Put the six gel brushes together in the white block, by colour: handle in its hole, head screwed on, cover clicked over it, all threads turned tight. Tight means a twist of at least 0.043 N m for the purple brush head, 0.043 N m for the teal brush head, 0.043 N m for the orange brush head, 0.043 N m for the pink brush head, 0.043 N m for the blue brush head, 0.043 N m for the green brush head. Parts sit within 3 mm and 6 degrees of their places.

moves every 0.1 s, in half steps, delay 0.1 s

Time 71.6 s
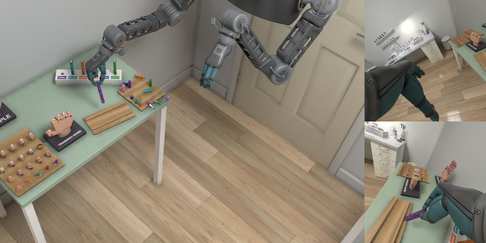C550 R427853596506599485410499457000t515536624i516558626m507544568r490540560e508820681 L544798558500600500553500585096t515512623i521394624m504394625r487393622e617817589

R417498570518522508500m500500497r500501497
R417500570518520508500
R417500570518520508500
R416500572519522506500m500501498r500501499
R417500569517522505500
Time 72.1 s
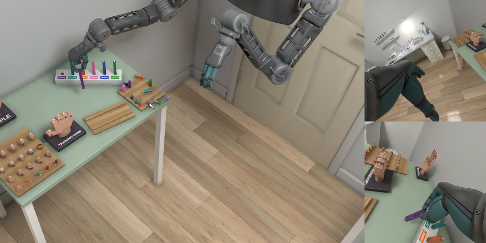C550 R404853615498600500403498475000t515536624i516558626m507544565r490542557e499815681 L544798558500600500553500585096t515512623i521394624m504394625r487393622e617817589

R422502564517520505500
R428502560517518505500
R438502551516516503500
R446502544513514501500
R457504534510510502500
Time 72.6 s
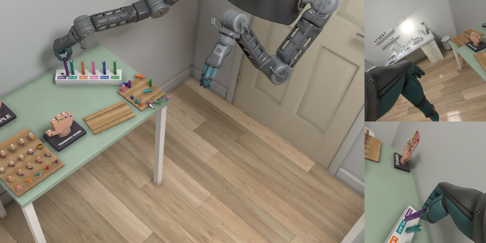C550 R386853631497599515400498492000t515536624i516558626m507545563r490542556e489806676 L544798558500600500553500585096t515512623i521394624m504394625r487393622e617817589

R466506527507508503500
R483512514
R494514504502502501500
hold
hold
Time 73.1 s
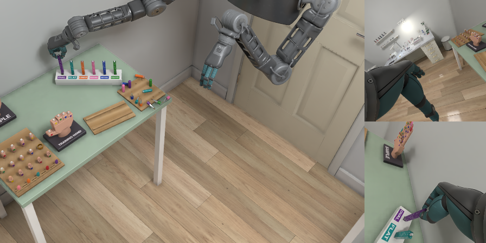C550 R380856636497598520400497497000t515536624i516558626m507545563r490542556e485802672 L544798558500600500553500585096t515512623i521394624m504394625r487393622e617817589

hold
hold
R502502501502502505500
R502504501502504510500
R502504501503502508500
hold
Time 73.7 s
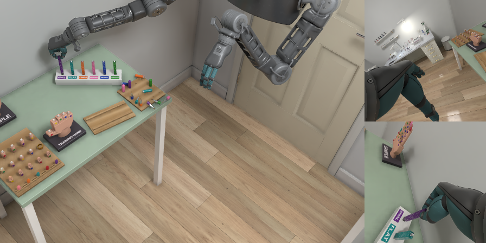C550 R380856636493598521400494498000t515536624i516558626m507545563r490542556e486803673 L544798558500600500553500585096t515512623i521394624m504394625r487393622e617817589

hold
hold
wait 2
R499500502
hold
hold
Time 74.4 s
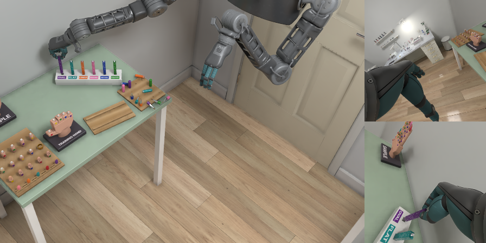C550 R380856636492597522400492498000t515536624i516558626m507545563r490542556e486803673 L544798558500600500553500585096t515512623i521394624m504394625r487393622e617817589

hold
R500494500496498494500
R500490500491494490500
R497488501
hold
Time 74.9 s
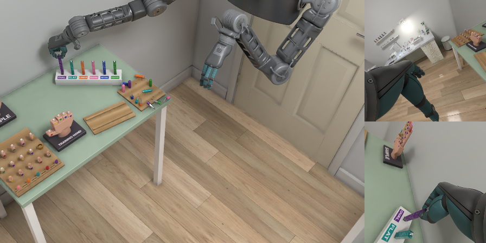C550 R380855636496598518400497496000t515536624i516558626m507545563r490542556e486803673 L544798558500600500553500585096t515512623i521394624m504394625r487393622e617817589

hold
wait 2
R500500500
R500502500
R500504500500498500500
R500506500
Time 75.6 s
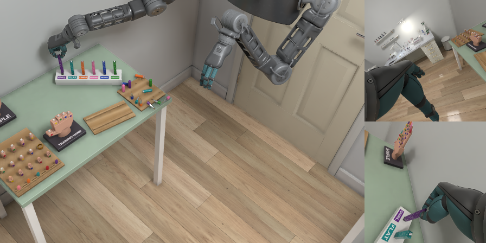C550 R380855636496598518400497496000t515536624i516558626m507545563r490542556e486802674 L544798558500600500553500585096t515512623i521394624m504394625r487393622e617817589

R500506500
R500508500
R500508500
R500510500
R500510500
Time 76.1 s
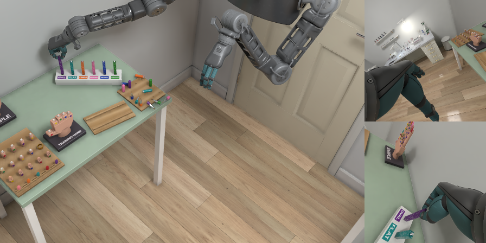C550 R380857636496598518400497495000t515536624i516558626m507545563r490542556e486803674 L544798558500600500553500585096t515512623i521394624m504394625r487393622e617817589

R501514498
R501520498
R504526502500500500500
R507530503
R508526501t503512496r500501499
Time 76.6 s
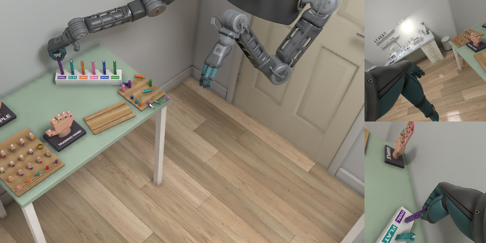C550 R379859636495598517400496495000t514536624i516558626m507545563r490542556e486802673 L543798558500600500553500585096t515512623i521394624m504394625r487393622e617817589

R504520500
R506520501
hold
Rt504510497
hold
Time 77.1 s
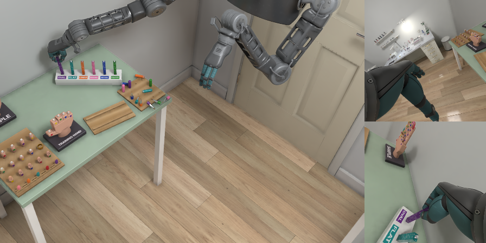C550 R379861636495598517400495495000t514538624i516559626m507545563r490543555e486802672 L543798558500600500553500585096t515512623i521394624m504394625r487393622e617817589

hold
R511502505
R513486506
R513478506501500498500
R504474502
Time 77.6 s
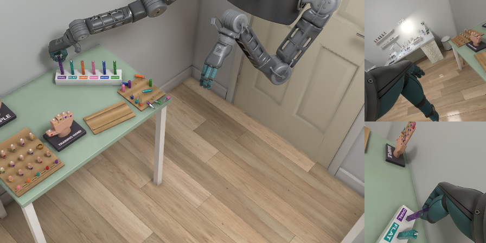C550 R380860636496598518400496495000t516536624i516558626m507545563r490543555e486803673 L544798558500600500553500585096t515512623i521394624m504394625r487393622e617817589

R500484500
hold
R502500501
hold
hold
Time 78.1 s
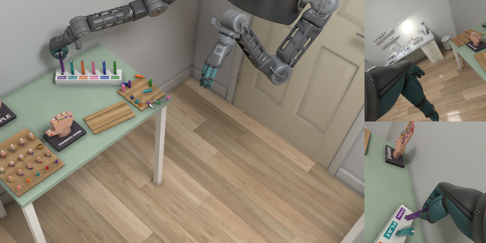C550 R381857636496598518400497495000t517536624i516558626m507545563r490543555e487804675 L544798558500600500553500585096t515512623i521394624m504394625r487393622e617817589

R497504497502498501500t500511496i502486495
R495506496505498502500
R495506496505498502500
R497506497
hold
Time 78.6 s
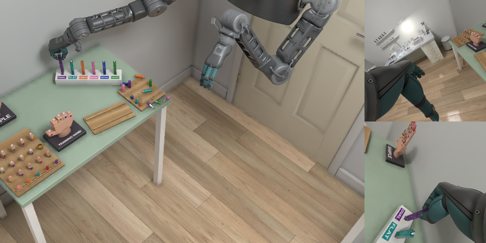C550 R380858636494598520400496493000t516536624i516558626m507545563r490543555e486803673 L544798558500600500553500585096t515512623i521394624m504394625r487393622e617817589

hold
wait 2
R501502498503500503500
R501504498504498506500
R503506497
R502506501
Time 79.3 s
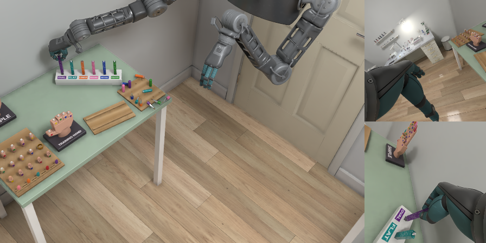C550 R380858636492597522400494493000t516536624i516558626m507545563r490543555e487803673 L544798558500600500553500585096t515512623i521394624m504394625r487393622e617817589

R500506500
R500506500
R500506500
R500508500
R498510499
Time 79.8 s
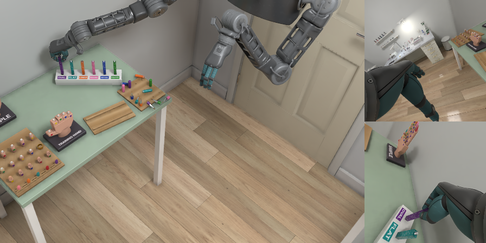C550 R380860636492597522401493492000t516536624i516558626m507545563r490543555e487804673 L544798558500600500553500585096t515512623i521394624m504394625r487393622e617817589

R500512500
R502520501
R504526502
R507532503
R509534504
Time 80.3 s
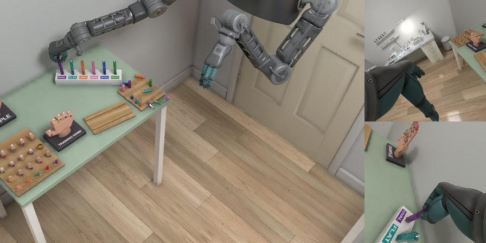C550 R379861635491597522401492492000t515537623i516558626m507545563r490543555e487803672 L543798558500600500553500585096t515512623i521394624m504394625r487393622e617817589

R509528504
R512530503
R514528504
Rt501507498i501493497
hold
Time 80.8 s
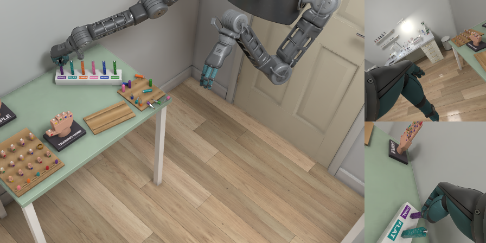C550 R381867635492597522401493492000t515541622i517551624m507545563r490543555e487804671 L544799558500600500553500585096t515512623i521394624m504394625r487393622e617817589

hold
hold
Rt500500502i499501502m499499511r500497511
hold
Rt500501501i500499501
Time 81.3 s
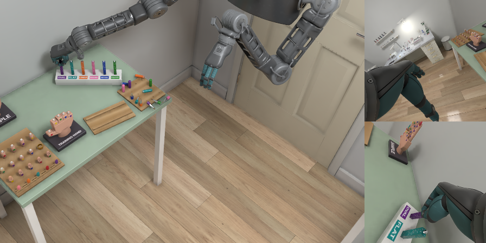C550 R380867636491597522401493492000t515541623i517552624m507544565r490542557e487803671 L544798558500600500553500585096t515512623i521394624m504394625r487393622e617817589

hold
Rt501507497i501492497m501500500r500501500
Rt502509497i502490497m501500498r500500498
R500502500500502500500t501503498i500497498m500500499r500500499
Rt501494500i499507500m500500501r500500501
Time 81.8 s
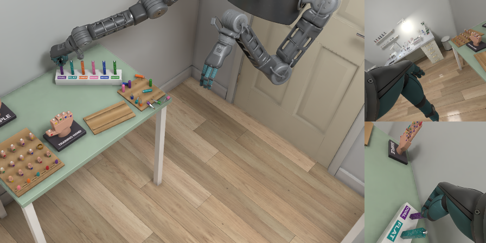C550 R380866635491597522401493492000t515541624i517552626m507544573r490541564e487803671 L544798558500600500553500585096t515512623i521394624m504394625r487393622e617817589

R500498500t500488500i498513500r500500502
R500494500498498499500r500500502
R499478502i499509500
R504460500r500500501
R520448494497494501500
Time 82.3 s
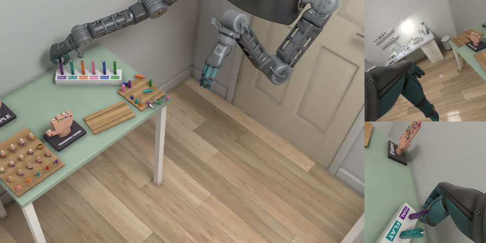C550 R380864636492597522401493492009t514529624i515564626m507544574r490540566e487803671 L544798558500600500553500585096t515512623i521394624m504394625r487393622e617817589

R545448487496486500500
R575462483493476497500
R597476477491470496500
R608488473492468494500
R610492469492468494500
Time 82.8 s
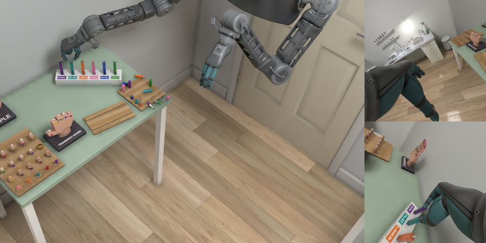C550 R397853631489598515403493475010t515529624i515564626m507544574r490540566e495811686 L544798558500600501553500585096t515512623i521394624m504394625r487393622e617817589

R608496469490468493500
R607498470490466493500e546514559
R609502471491466492500
R607504470491468492500
R608508469491468492500
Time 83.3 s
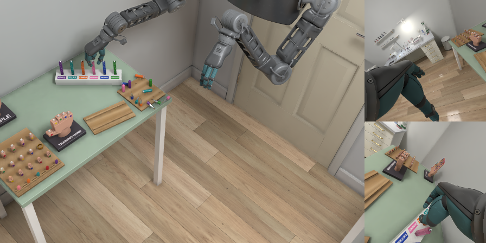C550 R425852623491600505415495448010t515529624i515564626m507544574r490540566e508816701 L544798558500600501553500585096t515512623i521394624m504394625r487393622e617817589

R608510469492468492500
R607512470493468490500
R605516470493468490500
R605520470493466490500
R604522471493468490500
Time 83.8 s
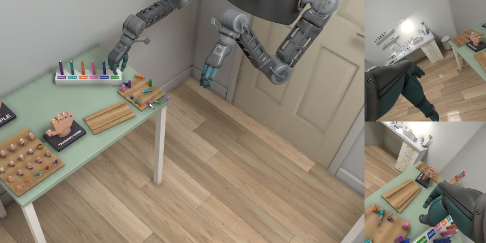C550 R453856615498600497433496426010t515529624i515564626m507544574r490540566e518817711 L544798558500600500553500585096t515512623i521394624m504394625r487393622e617817589

R602526471496468489500
R601534470496468489500
R598542471496470489500
R595550474496472489500
R582558477498474490500
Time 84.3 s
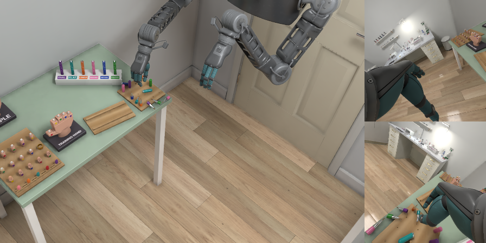C550 R480864608508600494456498410010t515529624i515564626m507544574r490540566e522817715 L544798558500600500553500585096t515512623i521394624m504394625r487393622e617817589

R565562481499478493500
R543554486498484495500
R525542493499490497500
R510524498
hold
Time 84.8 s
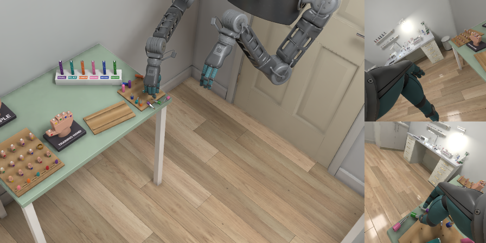C550 R493878604513599495470499405010t515529624i515564626m507544574r490540567e524818714 L544798558500600500553500585096t515512623i521394624m504394625r487393622e617817589

hold
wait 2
R499498502499500497500
R497496501498500495500
R493494501498500490500
R493498501497500488500
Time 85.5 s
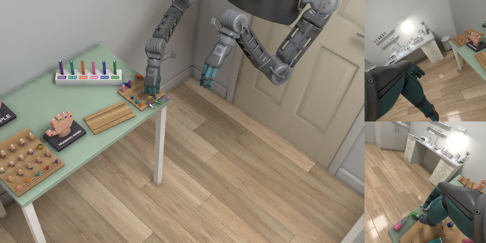C550 R493878604515599494470499405010t515529624i515564626m507544574r490540566e523818714 L544798558500600500553500585096t515512623i521394624m504394625r487393622e617817589

R493506501495500487500
R495508502
R497504501499500497500
hold
hold
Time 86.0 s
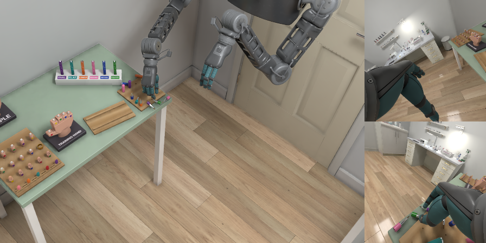C550 R491878605523597492470499405010t515529624i515564626m507544574r490540567e521817714 L544798558500600500553500585096t515512623i521394624m504394625r487393622e617817589

R508512497
R518526493501502503500
R524532491503504503500
R521532492
R511528496501502503500
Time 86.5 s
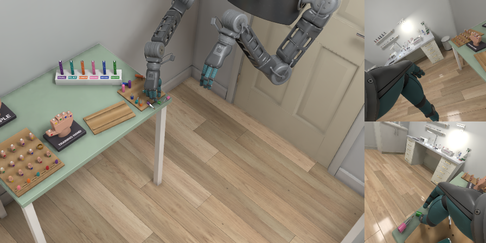C550 R494882604521597492468499405010t515529624i515564626m507544574r490540567e523819713 L544798558500600500553500585096t515512623i521394624m504394625r487393622e617817589

R502524501
R502518501
R500514500
hold
hold
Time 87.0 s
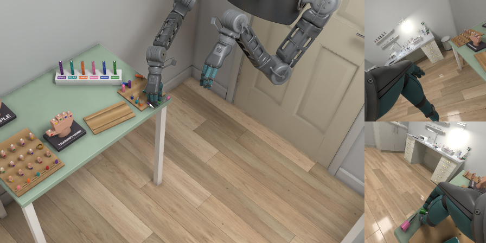C550 R496888603520598492468499405010t515529624i515564626m507544574r490540567e525820711 L544798558500600500553500585096t515512623i521394624m504394625r487393622e617817589

hold
Rt500504500i500495500
hold
Ri501494500
Rt501503501i501494500
Rt501503500i501494500
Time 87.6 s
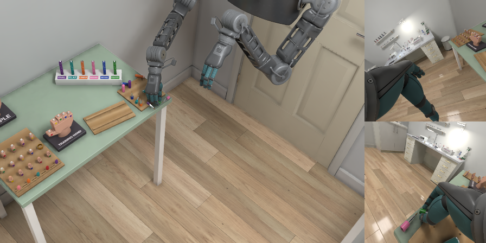C550 R496888603520598492468499405004t515532624i516559626m507544574r490540567e525820711 L544798558500600500553500585096t515512623i521394624m504394625r487393622e617817589

Rt500502500i500496499r500500499
Rt501508497i501492496m500500498r500500498
Rt501514495i502486494m500500497r500500497
R502494501t502516494i503486494m500500497r500500497
R500480500i502485495m500500497r500500497
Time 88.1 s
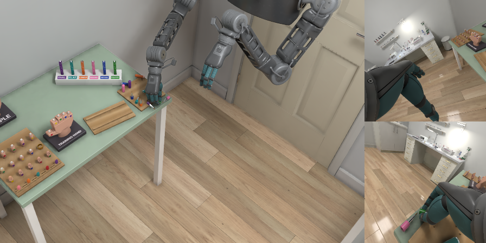C550 R496888603520598492468499405002t515533624i516556625m507544572r490540564e525820711 L544798558500600500553500585096t515512623i521394624m504394625r487393622e617817589

R498462499m500500497r500500497
R497448501i502485494m500500497r500500497
R500444500m500500497r500500497
R500454500
R500470500m500500497r500501497
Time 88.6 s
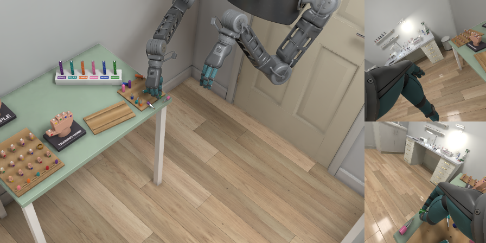C550 R496877603520598492468499405001t515534624i516556625m507544568r490541560e524818714 L544798558500600500553500585096t515512623i521394624m504394625r487393622e617817589

hold
hold
Rm500500497r500501498
hold
hold
hold
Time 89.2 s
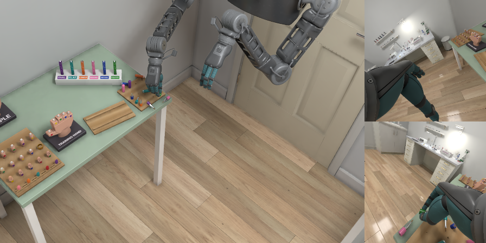C550 R496875603520598492468499405001t515534624i516556625m507544564r490542556e524818714 L544798558500600500553500585096t515512623i521394624m504394625r487393622e617817589

R493476506502498505500
R484452512503498512500t501514496i502487495m500501499r499501500
R468438523507496525500t501513496e491486520
R458440532510494533500i502488495
R453450536511494535500i502488496
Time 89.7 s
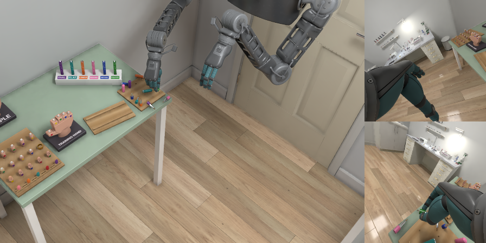C550 R492867606511599495469499405002t515533624i516556625m507545562r489543556e522816717 L544798558500600500553500585096t515512623i521394624m504394625r487393622e617817589

R451460537510494537500
R450472539510492537500
R450478539509492539500
R450484539509492539500
R450488539509492539500
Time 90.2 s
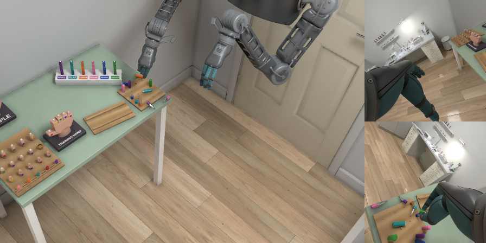C550 R478857616478598503476498403002t515534624i516556626m507545562r489543556e519810725 L544798558500600500553500585096t515512623i521394624m504394625r487393622e617817589

R449492541507494538500
R449494541507494538500
R449496541507492538500
R449500541506492540500
R449502541505492539500
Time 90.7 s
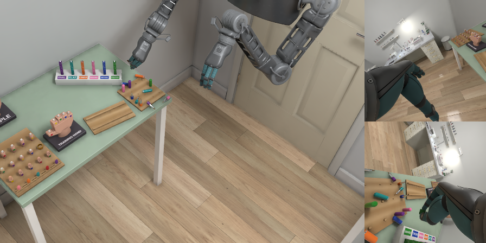C550 R464854626446584507483497401002t515534624i516556626m507545562r489543556e521804732 L544798558500600500553500585096t515512623i521394624m504394625r487393622e617817589

R452506540505492539500
R450506539505492539500
R450508539505494539500
R456510535504494535500
R466512529502494529500
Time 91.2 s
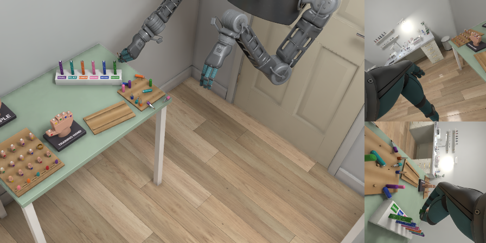C550 R449854636420560505491496400002t515534624i516556626m507545562r489543556e531805735 L544798558500600500553500585096t515512623i521394624m504394625r487393622e617817589

R479514517501496518500
R492516508
R498510499
hold
R500500500
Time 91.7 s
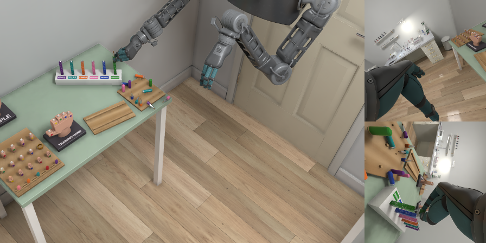C550 R444857640412548503494497400002t515534624i516556626m507545562r489543556e538809733 L544798558500600500553500585096t515512623i521394624m504394625r487393622e617817589

hold
hold
R502502501501500503500
R502504501502500505500
R502508501502500505500
R500506500
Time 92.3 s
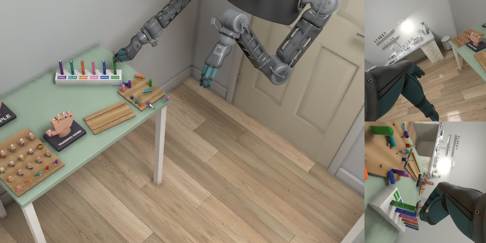C550 R444857641412547504494497400002t515534624i516556626m507545562r489543556e540809732 L544798558500600500553500585096t515512623i521394624m504394625r487393622e617817589

R500506500
R500506500
R500506500
R500506500
Rt503513496i502488495
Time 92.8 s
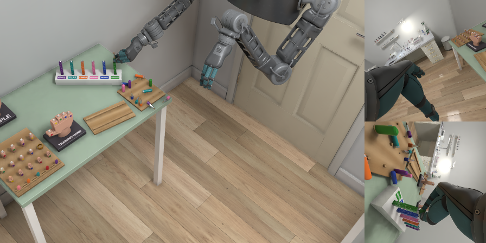C550 R444859641411546504494497400002t515534624i516556626m507545562r489543556e542811731 L544798558500600500553500585096t515512623i521394624m504394625r487393622e617817589

R500504500
hold
hold
hold
R500500500500502500500t501507498i501494498
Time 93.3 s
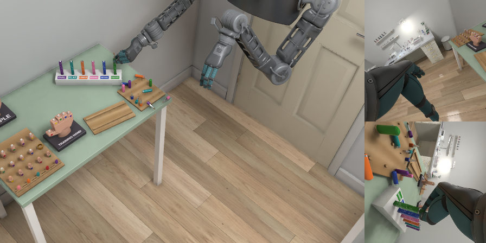C550 R444860641411546504494498400002t516533624i516556625m507545562r489543556e542811730 L544798558500600500553500585096t515512623i521394624m504394625r487393622e617817589

Rt499500500i500500501
R500498500t500498500i500502500
R500496500t500496500i500503499
R499486502500498500500t500495500i499504499
R500476500
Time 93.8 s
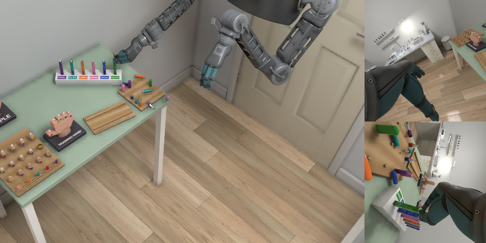C550 R444860641411546505494498400006t515531624i516558625m507545562r489543556e542811730 L544798558500600500553500585096t515512623i521394624m504394625r487393622e617817589

R499464502t500499500i499504500m500500502r500499503
R500456500t500501500i500503500m500499507r500499505
R500456500m500499505r501499505
R498464499i500502500m499499507r501499505
R500480500m499501504r500499505
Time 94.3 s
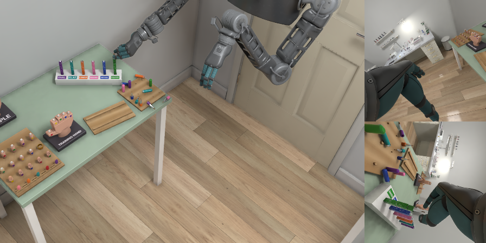C550 R444850641411546504495498400010t515529624i515564625m507544567r489542560e538806735 L544798558500600500553500585096t515512623i521394624m504394625r487393622e617817589

Rr500499504
Rm500500502r500499503
Rm500500502
hold
Rm500500502e481486509
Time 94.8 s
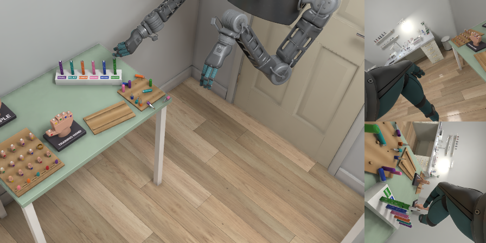C550 R444848641411546504495497400011t515529624i515565625m506544572r490540566e537805736 L544798558500600500553500585096t515512623i521394624m504394625r487393622e617817589

Re460472517
R497500501e450464520
Rm500500501e446462518
Re443458516
Re440456513
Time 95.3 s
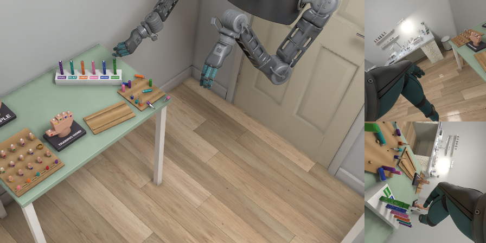C550 R444848641411546504494497400011t515529624i515565625m506544574r490540566e528799740 L544798558500600500553500585096t515512623i521394624m504394625r487393622e617817589

Re437452509
Re446458505
hold
hold
hold
